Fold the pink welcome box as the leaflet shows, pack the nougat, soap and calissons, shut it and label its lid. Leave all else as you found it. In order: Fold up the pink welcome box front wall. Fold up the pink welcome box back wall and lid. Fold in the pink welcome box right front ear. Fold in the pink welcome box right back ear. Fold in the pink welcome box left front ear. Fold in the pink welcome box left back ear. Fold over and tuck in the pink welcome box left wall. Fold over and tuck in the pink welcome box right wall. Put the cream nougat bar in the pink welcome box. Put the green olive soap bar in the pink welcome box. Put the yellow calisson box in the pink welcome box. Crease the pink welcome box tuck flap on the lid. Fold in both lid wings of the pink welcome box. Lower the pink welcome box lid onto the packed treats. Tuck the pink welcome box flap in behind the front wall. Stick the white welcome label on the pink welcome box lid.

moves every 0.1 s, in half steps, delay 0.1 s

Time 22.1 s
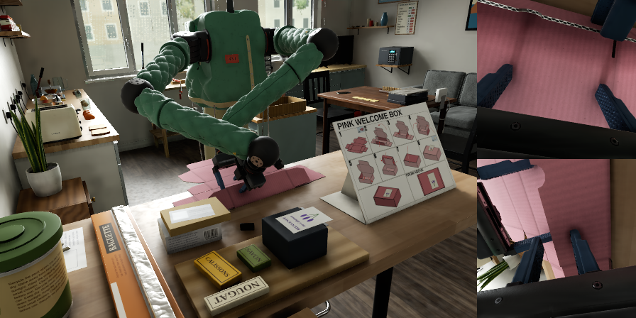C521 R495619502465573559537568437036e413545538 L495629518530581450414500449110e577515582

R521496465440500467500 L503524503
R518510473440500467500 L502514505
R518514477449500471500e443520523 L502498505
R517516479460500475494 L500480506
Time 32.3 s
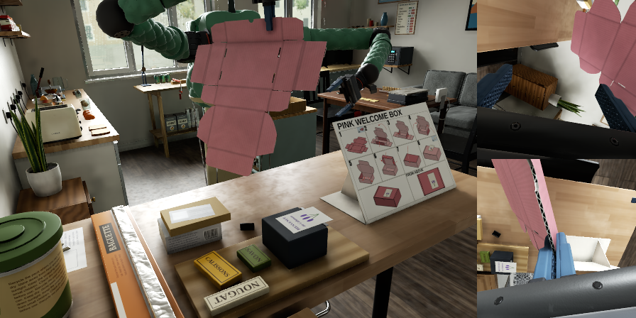C521 R528501544506600508559490580002e403485540 L592575589422543454463410478110e684519727

R496500548499428502500e517482500 L434520486550484557500
R484498556499430502500e512496498 L432520488553484560500
R476498564500430500500e499486504 L432518486553482560500
R463496576500434500500e488482508 L432518488553482560500
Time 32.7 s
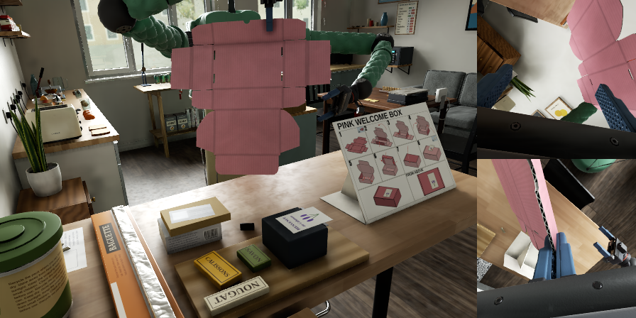C521 R527502555501600509508491599002e405481541 L578579585413523457507419442110e685526716

R451496584499442502500e485498505 L434520488550484557500
R445498583501450503500e482512501 L438516488543486548500
R444498581502456501500e480514503 L441514485534488539500
R447500572500468500500e481512503 L447510483521492523500
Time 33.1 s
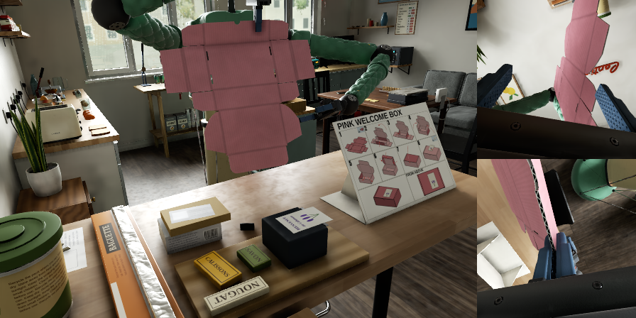C521 R515502574497600508462491592002e398479543 L563584582413502451544457421110e682544706

R456500560500478500500e483506504 L454508481509496510500
R467498545499484502500e491506501 L459502484
R477498530499490502500e496508499 L465502486
R488498513 L477500493
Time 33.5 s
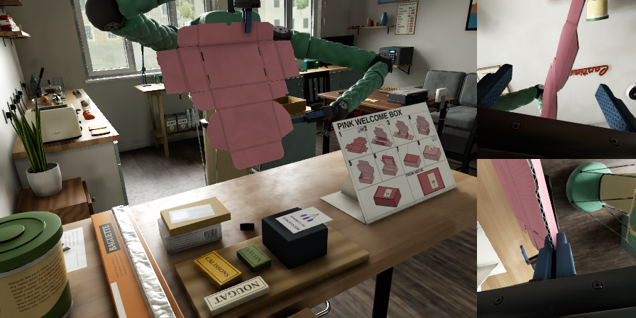C521 R508502583496600507450492586002e395479544 L555586578414500449547463420110e680550700

L486500497
R497496503500500500500
hold
hold
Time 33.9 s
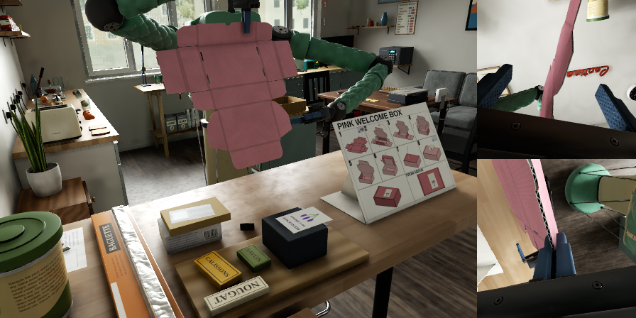C521 R508502584496600508450491586002e394479544 L553586577414500449547462420110e679552697

R497498501498500499500
hold
hold
hold
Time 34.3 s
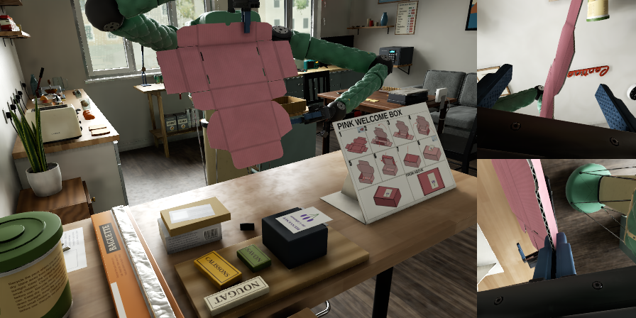C521 R508502584496600507449491586002e394480544 L553586577414500449547462420110e679552697

L497498501
R497496501
L497498501
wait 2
L486494486499500497500
L472490467497500497492
L448490451495500496500
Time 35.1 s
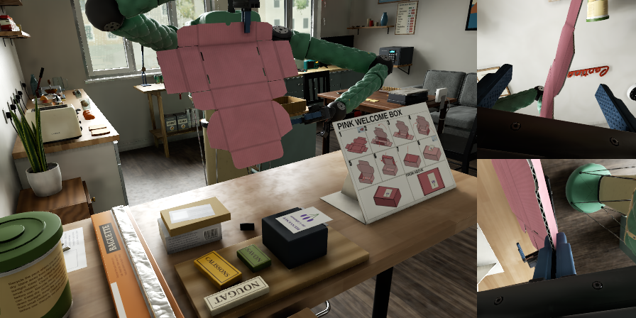C521 R508502584496600507450492586002e394480544 L553586576414500449547462420110e679552696

L430492444495500496463
L418494446
L422496453500500500481
L439498469
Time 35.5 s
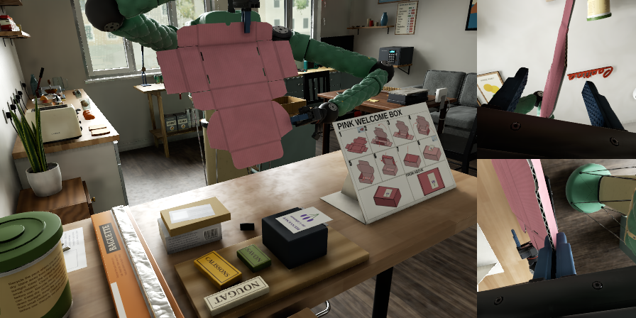C521 R508502584496600508449491586002e394480544 L539585564414501450546458421072e673558679

L461498484500500500489
L481496494
L494496500498498499460
L499498502500498500460
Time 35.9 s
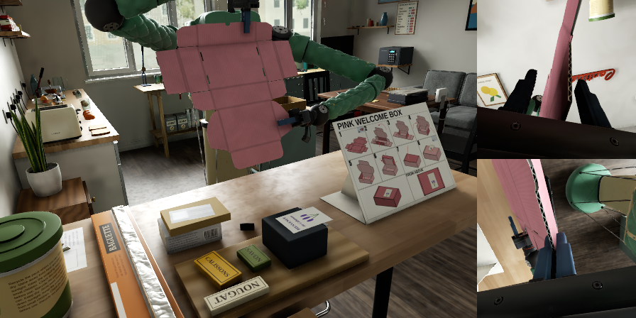C521 R508502584496600507449492586002e394479544 L530585558413501450545459421051e669563670

L499498502500500500470
hold
L499498502
hold
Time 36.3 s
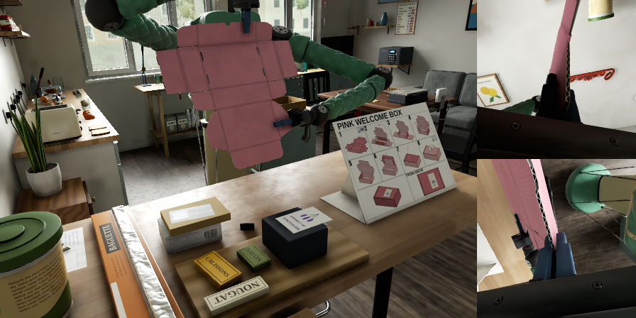C521 R508502584496600508450491586002e394479544 L530585558414500449546458421003e668563670

L500496500499500497500
R499500502 L508492486486500492500
R499506502 L516488470474502485500
R500514500501502503500 L524484456463502479500
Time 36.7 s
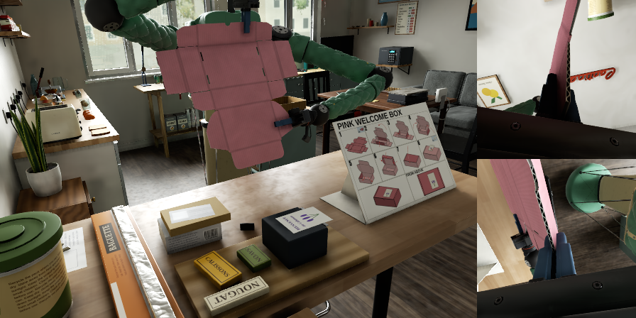C521 R508503584496600507449492586002e394480544 L531584557414501449545454423002e668563670

R500520500505502504500 L529480445457502474500
R503530499509502506500 L530482441456502476500
R503540499510502506500 L530486441458502476500
R503552499512502507500 L529488438460502477500
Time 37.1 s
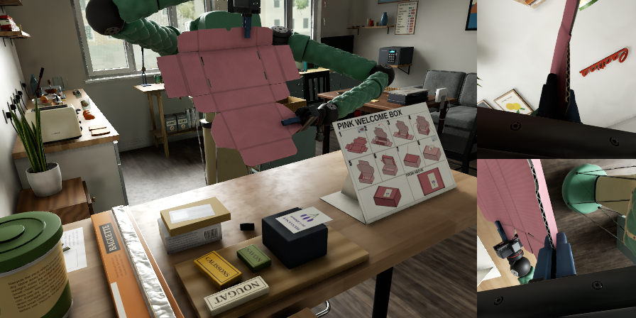C521 R508508584494599512451487586002e395483543 L537581545413501451533427440003e668559664

R503562499511502509500e508544486 L529486438458502476500
R502574501509502506500e504546489 L528484440454500475500
R499584502505502504500e500556489 L528480440448500473500
R499594502500502500500e495560491 L522472444444502469500
